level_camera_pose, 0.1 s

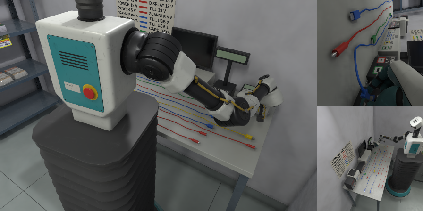R 458 656 924, 27 75 60, -90 -3 44, 2, tips 17 35 123, 16 60 125, 7 45 63, -10 43 56, -22 42 51. Base. Camera 695, 2 59 81, 100 -3 0
R615664481527575560410497544002t500500500i500500500m500500500r500500500l500500500 B500500500

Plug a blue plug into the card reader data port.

R615664482528575560411498545000t502530486i505469485
